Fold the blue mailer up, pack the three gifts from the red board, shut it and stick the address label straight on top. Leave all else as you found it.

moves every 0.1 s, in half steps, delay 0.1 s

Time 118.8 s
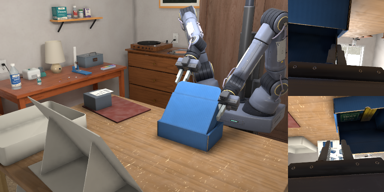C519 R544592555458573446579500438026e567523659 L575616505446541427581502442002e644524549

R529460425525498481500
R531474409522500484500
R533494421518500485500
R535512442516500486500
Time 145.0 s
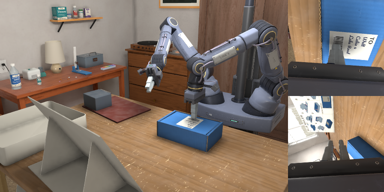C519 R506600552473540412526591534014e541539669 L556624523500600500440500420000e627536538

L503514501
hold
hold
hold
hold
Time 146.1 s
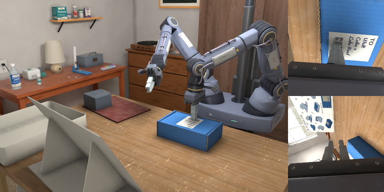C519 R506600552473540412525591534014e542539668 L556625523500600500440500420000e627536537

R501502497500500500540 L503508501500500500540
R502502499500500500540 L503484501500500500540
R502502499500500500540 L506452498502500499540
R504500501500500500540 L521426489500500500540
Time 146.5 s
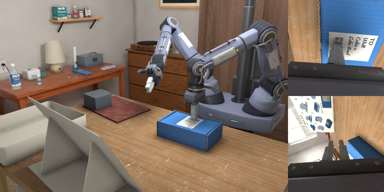C519 R506600552473540412526591534014e541539668 L556624523500600500440500420002e627536538

R504500501500500500540 L542418475500500500540
R504502501500500500540 L565434461500500500540
R504502499501500502537 L579456454500500500535
L588468449
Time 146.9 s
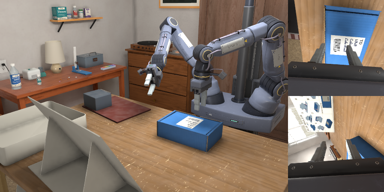C519 R506600552473540412526591534054e541539669 L563609518500600500440500420059e637531538

L588470449
L588470449
L590468448
L588470449
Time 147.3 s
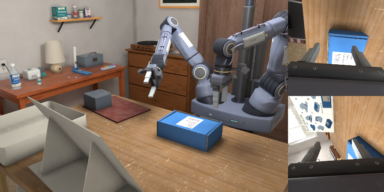C519 R506600552473540413525591534080e542538668 L582602507500600500440500420080e652526538

L585472450
L569478462
L550484473
L525494487
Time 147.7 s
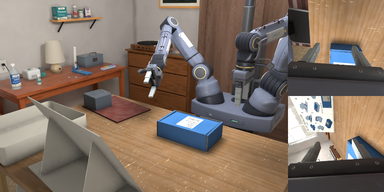C519 R506600552473540413525591534080e542538668 L598595497500600500440500420080e664524539

hold
hold
hold
hold
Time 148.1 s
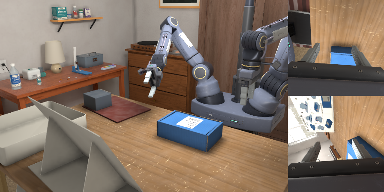C519 R506600552473540413525591534080e542538668 L601594496500600500440500420080e665524539

hold
hold
hold
hold
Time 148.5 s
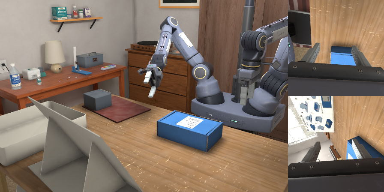C519 R506600552473540413525591534080e542538668 L601594496500600500440500420080e665524539

hold
hold
hold
hold
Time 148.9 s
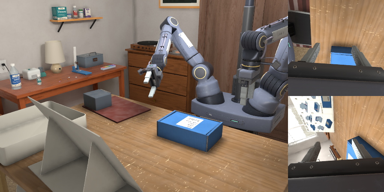C519 R506600552473540413525591534080e542538668 L601594496500600500440500420080e665524539

done
